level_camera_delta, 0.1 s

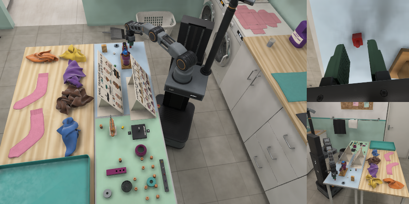R -119 1294 1528, -1 100 1, 45 1 -89, 30. Base. Camera 1347, 6 83 56, 100 -7 0

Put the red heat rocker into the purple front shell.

R496504497 B500500500
